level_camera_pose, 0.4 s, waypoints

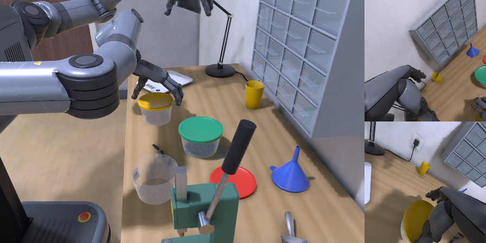R -82 415 793, 3 100 6, 99 -2 -11, 96, tips 16 -26 116, 30 115 120, 6 118 118, -19 117 115. L 15 176 880, 0 100 0, -100 0 1, 96, tips 17 13 122, 29 -106 123, 6 -107 125, -18 -107 121. Camera 491, -1 54 84, 100 1 0
R480604448503600506599498489096t500500500i500500500m500500500r500500500 L504544470500600500400500501096t500500500i500500500m500500500r500500500

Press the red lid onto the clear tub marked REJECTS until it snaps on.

R480600448t500501500i501505496r500501499
